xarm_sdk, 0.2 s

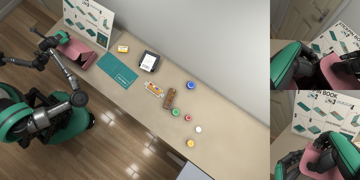R 524 54 192, -7 42 -90, 100 2 -7, 52, tips 15 14 124, 21 81 125, 4 80 125, -12 81 122, -28 83 109. L 527 92 123, 90 -33 -28, -34 -94 0, 4, tips 16 -38 125, 21 -57 126, 4 -56 126, -12 -54 122, -27 -54 108. Base. Camera 365 -671 1162, 18 13 -97, 60 -80 0
right.set_servo_cartesian([524.2, 53.6, 192.2, -175.8, -25.0, 89.1])
right.set_gripper_position(459)
right.move_thumb(15.2, 13.7, 124.2)
right.move_index(20.9, 80.6, 125.1)
right.move_middle(4.1, 80.5, 125.5)
right.move_ring(-12.2, 80.8, 121.8)
right.move_little(-27.5, 82.9, 109.0)
left.set_servo_cartesian([526.9, 91.8, 122.5, 179.7, -73.6, -19.6])
left.set_gripper_position(33)
left.move_thumb(15.8, -37.5, 124.7)
left.move_index(21.1, -56.6, 125.7)
left.move_middle(4.1, -55.9, 126.3)
left.move_ring(-12.0, -54.1, 121.9)
left.move_little(-27.4, -53.5, 108.4)
base.move(0.0, 0.0, 0.0)

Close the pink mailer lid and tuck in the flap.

right.set_servo_cartesian([524.4, 53.5, 192.1, -175.9, -25.0, 89.1])
right.set_gripper_position(452)
right.move_thumb(15.0, 14.7, 124.1)
right.move_index(21.3, 81.1, 125.4)
right.move_middle(3.6, 81.2, 125.1)
right.move_ring(-12.1, 80.3, 121.7)
right.move_little(-27.4, 82.5, 108.8)
left.set_servo_cartesian([524.9, 91.4, 122.1, 179.5, -73.3, -19.5])
left.set_gripper_position(115)
left.move_thumb(15.8, -31.5, 124.7)
left.move_index(21.1, -62.6, 125.7)
left.move_middle(4.1, -63.9, 126.3)
left.move_ring(-12.0, -62.1, 121.9)
left.move_little(-27.4, -59.5, 108.5)
base.move(0.1, -0.1, 0.0)
